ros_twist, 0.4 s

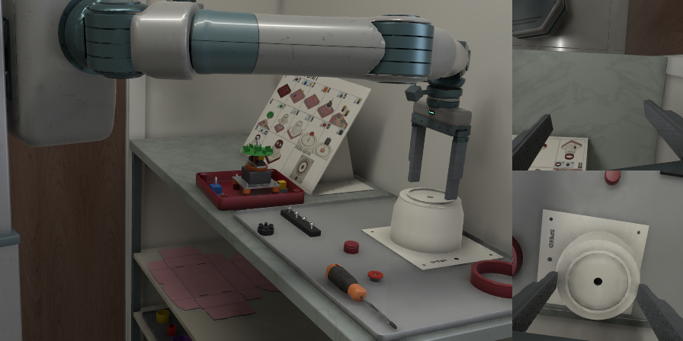R 706 -373 130, 0 0 -100, 21 98 0, 111. L 595 446 267, 0 0 -100, 0 100 0, 128. Base. Camera -429 -1273 554, 58 76 -28, 81 -59 5

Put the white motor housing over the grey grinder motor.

right_twist: {linear: {x: -0.001, y: -0.001, z: -0.016}, angular: {x: 0.00, y: 0.00, z: 0.00}}
right_gripper: {position: 0.111}
left_twist: {linear: {x: 0.000, y: 0.000, z: 0.000}, angular: {x: 0.00, y: 0.00, z: 0.00}}
left_gripper: {position: 0.128}
cmd_vel: {linear: {x: 0.000, y: 0.000}, angular: {z: 0.000}}
